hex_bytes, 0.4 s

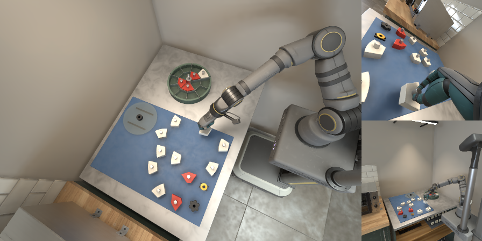R 34 762 256, -1 100 0, -93 -1 -37, 3, tips 13 28 105, 13 51 105, 5 37 57. Base. Camera 855, -10 93 36, 99 10 0

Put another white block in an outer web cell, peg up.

4E273D7697FA7FAB5DFED8008008008008008008008017F1800800800
